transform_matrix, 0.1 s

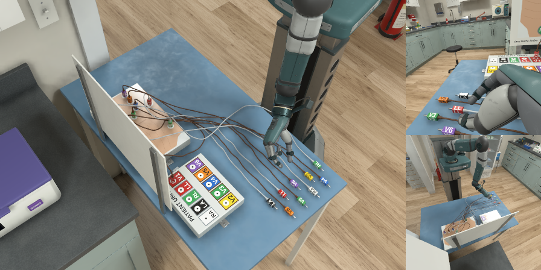R 487 266 80, 23 71 -66, 96 -28 4, 11, tips 15 29 125, 15 65 125, 7 44 74. Base. Camera 1148 493 1199, -42 -36 -83, -66 76 1
matrix: 0.159 0.959 0.233 0.487 0.643 -0.279 0.713 0.266 0.749 0.037 -0.661 0.080; gripper: 0.011; thumb: 0.015 0.029 0.125; index: 0.015 0.065 0.125; middle: 0.007 0.044 0.074
base: 0.000 0.000 0.000

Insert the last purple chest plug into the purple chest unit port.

matrix: 0.215 0.952 0.219 0.486 0.568 -0.304 0.765 0.289 0.795 -0.040 -0.606 0.043; thumb: 0.015 0.028 0.125; index: 0.015 0.066 0.125
